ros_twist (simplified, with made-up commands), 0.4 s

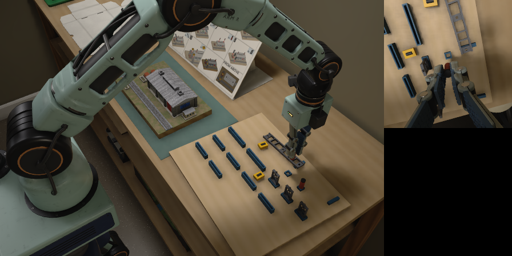R 577 -145 120, 0 0 -100, 100 -9 0, 11. Base. Camera 22 -524 871, 37 58 -73, 83 -55 -2

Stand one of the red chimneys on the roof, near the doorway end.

twist: {linear: {x: -0.001, y: 0.006, z: 0.018}, angular: {x: 0.00, y: 0.00, z: 0.00}}
gripper: {position: 0.000}
cmd_vel: {linear: {x: 0.000, y: 0.000}, angular: {z: 0.000}}
